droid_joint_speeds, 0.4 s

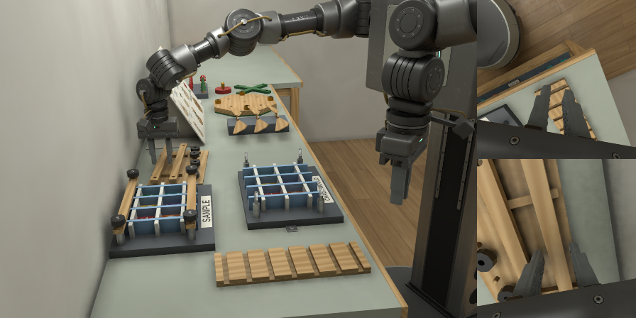R joints 91 14 -142 32 -57 43 -124, 693 -368 792, 0 0 -100, 91 -42 0, 34. L joints 119 45 -120 125 -71 11 106, 440 310 922, 0 0 -100, 86 50 0, 17. Torso joints 664. Base. Camera 982 857 1304, -37 -85 -39, -91 41 -4

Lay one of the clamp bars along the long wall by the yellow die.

[-0.01, -0.01, -0.02, -0.02, 0.01, 0.02, 0.00, 0.91, 0.00, 0.00, 0.00, 0.00, 0.00, 0.00, 0.00, 0.84, 0.000, 0.000, 0.000, 0.000]
